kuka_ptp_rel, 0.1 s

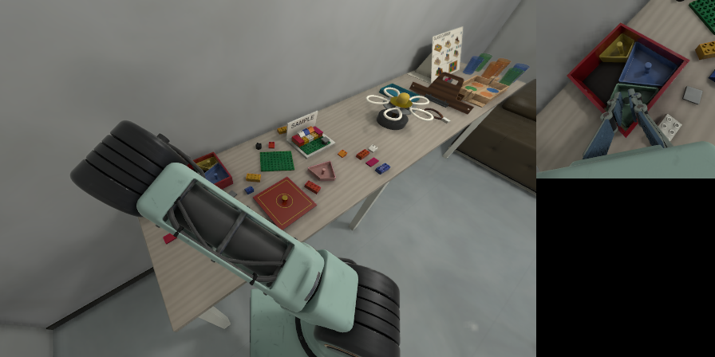R joints -65 57 -21 91 139 -20 98, 539 401 52, 59 -5 -81, -8 -100 0, 14. Torso joints 374. Base. Head -3 50. Camera -4 131 726, 64 -3 -77, -5 -100 0

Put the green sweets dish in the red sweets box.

PTP_REL {A1 -0.16, A2 0.00, A3 -0.23, A4 0.21, A5 -0.06, A6 0.40, A7 0.28}
GRIP(0.4)
